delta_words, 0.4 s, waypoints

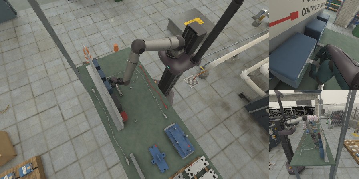R -176 1186 608, -37 91 -19, -54 -4 84, 4, tips 18 33 106, 18 59 108, 7 45 63, -10 43 55, -22 42 51. Base. Camera 1227, 4 90 43, 100 -5 0

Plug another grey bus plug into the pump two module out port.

R left 5 near 3 close 4t501515491i503483489m500500500r500500501l500500500 B500500500
